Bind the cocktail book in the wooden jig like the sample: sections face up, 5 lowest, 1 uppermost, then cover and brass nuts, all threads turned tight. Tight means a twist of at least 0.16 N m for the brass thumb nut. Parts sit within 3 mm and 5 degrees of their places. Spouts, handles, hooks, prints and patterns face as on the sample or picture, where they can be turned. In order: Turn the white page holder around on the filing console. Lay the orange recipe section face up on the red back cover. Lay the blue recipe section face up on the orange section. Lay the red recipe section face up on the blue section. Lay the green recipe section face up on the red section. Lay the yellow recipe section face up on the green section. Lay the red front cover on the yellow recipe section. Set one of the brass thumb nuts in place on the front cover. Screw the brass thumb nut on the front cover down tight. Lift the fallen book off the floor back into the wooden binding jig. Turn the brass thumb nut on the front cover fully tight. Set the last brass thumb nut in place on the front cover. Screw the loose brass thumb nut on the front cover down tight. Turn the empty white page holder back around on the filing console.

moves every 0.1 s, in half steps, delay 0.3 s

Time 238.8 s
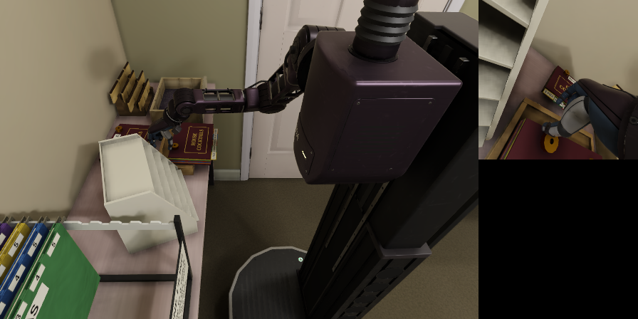C545 R437659424500600500401500513027t516511605i513565605m506536562r492534556l482533550e526619437

R551500512502482500500t482496498
R541506514502492500500t481492499
R522506513t480491499
Rt479490498
Rt478488498
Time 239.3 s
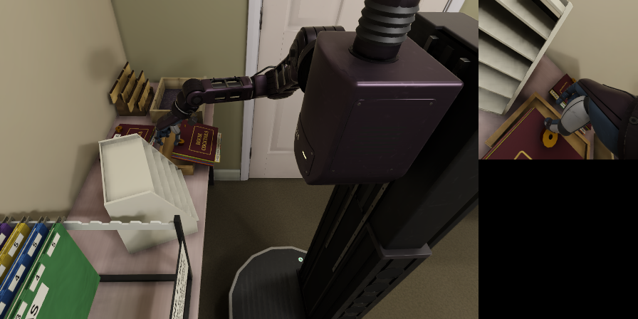C545 R445655424500600499400500490019t517519604i513565605m506536562r492534556l482533550e532611445

Rt477487497
Rt476486497
R502512512t475485497
R498518511t474485496
R495524509t474485496
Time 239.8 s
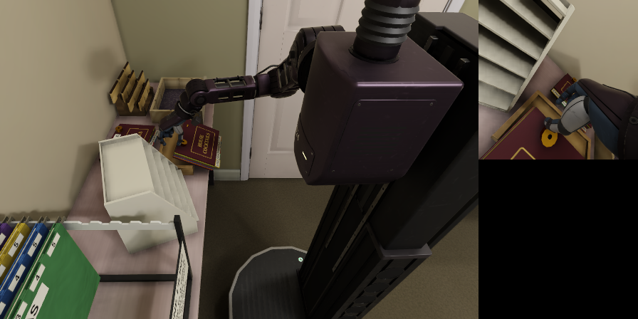C545 R447655423500600499400500490019t517519604i513565605m506536562r492534556l482533550e534611446

R491524506t474488495
R489522496t498499500
R488518488t516507503
R492514487t519509503
R492512491
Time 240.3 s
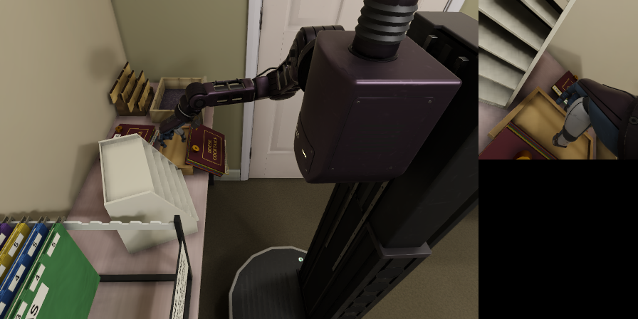C545 R446659425500600499401500490035t492504601i513565605m506536562r492534556l482533550e534612445

Rt506504501
hold
hold
hold
hold
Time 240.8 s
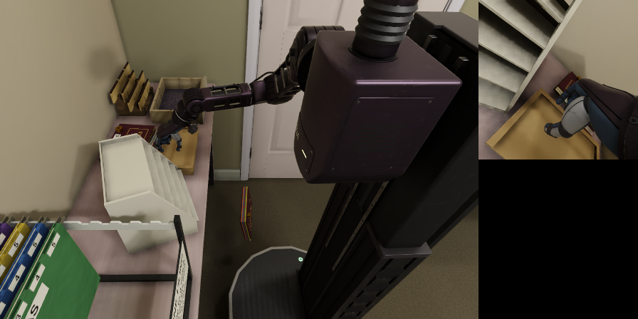C545 R444662423500600500401500489025t512513604i513565605m506536562r492534556l482533550e531614443

hold
hold
hold
hold
B498500500
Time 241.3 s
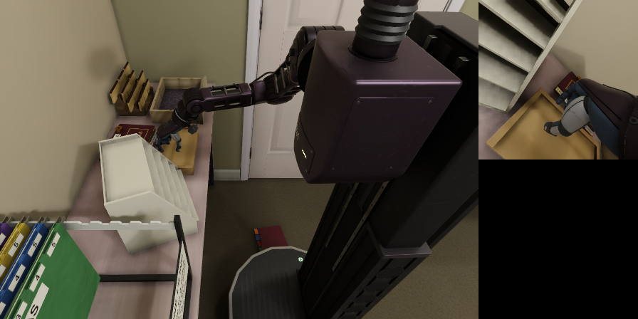C545 R444662423500600500401500489024t513514605i513565605m506536562r492534556l482533550e531614443

B492499499
B483499497
B472498495
B463498494
B455498493
